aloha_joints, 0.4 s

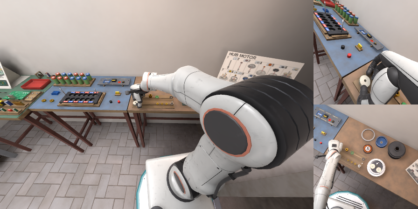R joints -16 -3 125 19 27 -26, 537 216 858, -6 16 -98, 95 33 -1, 22, tips 24 36 155, 24 98 157, 9 62 105, -14 57 94, -31 55 84. Torso joints 352. Base. Head -9 49. Camera 18 145 1415, 65 -10 -75, -15 -99 0
[-0.287, -0.053, 2.184, 0.324, 0.466, -0.459, 0.16, 0.024, 0.036, 0.155, 0.024, 0.098, 0.157, 0.009, 0.062, 0.105, -0.014, 0.057, 0.094, -0.031, 0.055, 0.084, 0.352, 0.000, 0.000, 0.000, -0.151, 0.851]

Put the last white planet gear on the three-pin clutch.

[-0.286, -0.053, 2.185, 0.327, 0.464, -0.460, 0.11, 0.025, 0.041, 0.155, 0.025, 0.093, 0.157, 0.009, 0.062, 0.105, -0.014, 0.057, 0.093, -0.030, 0.055, 0.084, 0.352, 0.000, 0.000, 0.000, -0.151, 0.852]
